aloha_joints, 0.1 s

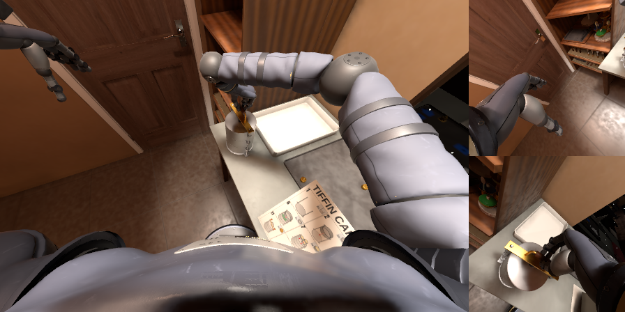R joints 91 3 -101 72 66 -104 129, 598 -31 1049, 1 0 -100, 48 -88 1, 9, tips 15 34 124, 23 58 125, 6 58 126, -10 43 56, -22 41 51. L joints 62 78 -30 112 78 -91 28, 480 401 1242, 0 0 -100, -100 0 0, 96, tips 15 12 123, 21 -106 124, 4 -106 125, -13 -107 122, -28 -104 102. Torso joints 789. Base. Camera 118 0 1484, 51 0 -86, 0 -100 0
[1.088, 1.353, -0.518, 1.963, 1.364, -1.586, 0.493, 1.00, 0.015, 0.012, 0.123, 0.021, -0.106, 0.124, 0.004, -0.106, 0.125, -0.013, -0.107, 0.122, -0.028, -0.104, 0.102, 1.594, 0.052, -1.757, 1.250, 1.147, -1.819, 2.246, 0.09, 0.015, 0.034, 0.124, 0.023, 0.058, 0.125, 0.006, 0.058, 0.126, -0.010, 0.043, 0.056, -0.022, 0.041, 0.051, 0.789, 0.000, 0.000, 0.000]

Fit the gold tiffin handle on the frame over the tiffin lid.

[1.087, 1.354, -0.518, 1.964, 1.364, -1.585, 0.493, 1.00, 0.015, 0.012, 0.123, 0.021, -0.106, 0.124, 0.004, -0.106, 0.125, -0.013, -0.107, 0.122, -0.028, -0.104, 0.102, 1.584, 0.051, -1.760, 1.247, 1.140, -1.813, 2.248, 0.00, 0.016, 0.052, 0.119, 0.022, 0.051, 0.122, 0.005, 0.048, 0.122, -0.010, 0.043, 0.056, -0.021, 0.041, 0.051, 0.789, 0.000, 0.000, 0.000]
